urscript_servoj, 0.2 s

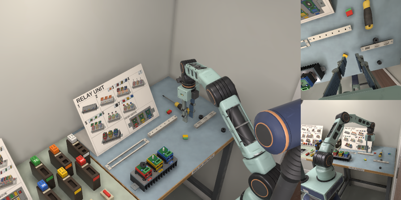R joints -2 48 -26 73 17 71 -31, 582 -143 111, -13 -1 -99, 11 -99 0, 36. Torso joints 366. Base. Camera -337 883 1382, 58 -49 -65, -62 -78 4
servoj([-0.0329, 0.8295, -0.4608, 1.2705, 0.3042, 1.2347, -0.5387])
rq_move(189)
set_torso([0.366])
set_base([0.000, 0.000, 0.0000])

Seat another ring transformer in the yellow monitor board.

servoj([0.0676, 0.8812, -0.4550, 1.1895, 0.3289, 1.2137, -0.6188])
